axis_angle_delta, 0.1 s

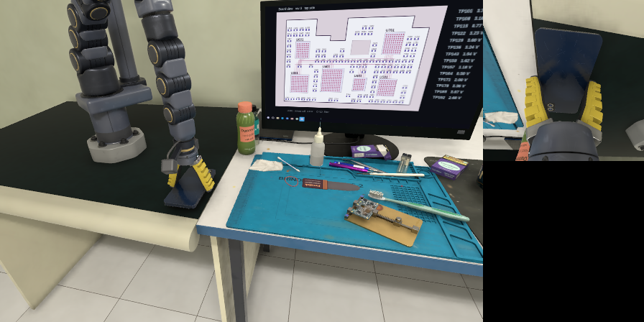R 362 35 31, 0 0 -100, -83 -56 0, 62. Camera 852 -226 395, -66 56 -50, 67 74 -5

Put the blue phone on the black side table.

position: -2.0 -1.2 0.0; gripper: 5.4
